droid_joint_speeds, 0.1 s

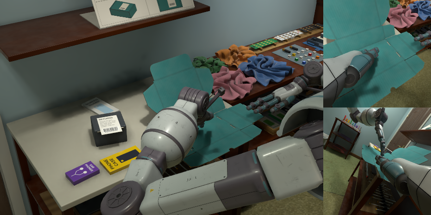R joints 44 56 -18 97 111 -66 -69, 638 -322 781, 8 36 -93, 25 90 37, 34, tips 72 128 92, 37 175 123, 6 189 126. L joints 80 46 -60 120 65 -73 64, 597 35 846, -40 -37 -83, -91 21 35, 34, tips 72 -128 92, 38 -177 120, 10 -188 127. Torso joints 399. Base. Camera -287 881 1732, 70 -48 -52, -57 -82 -2

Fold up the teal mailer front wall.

[-0.46, 0.16, 0.23, 0.32, 0.07, 0.26, -0.05, 0.72, 0.000, 0.000, 0.000, 0.000, 0.000, 0.000, 0.000, 0.000, 0.000, 0.15, -0.21, 0.04, -0.22, 0.32, -0.39, 0.52, 0.84, 0.000, 0.000, 0.000, 0.000, 0.000, 0.000, 0.000, 0.000, 0.000, 0.000, 0.000, 0.000, 0.00]
